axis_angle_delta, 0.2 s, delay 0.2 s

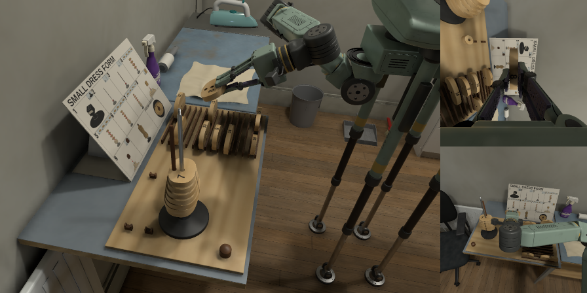R 673 321 325, 87 0 -50, 50 -4 86, 14. Base. Camera 643 1059 756, 3 -76 -65, -100 -8 4

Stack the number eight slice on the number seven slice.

position: 2.2 8.0 4.4; rotation: -0.08 -1.00 0.02 16.8; gripper: 0.0
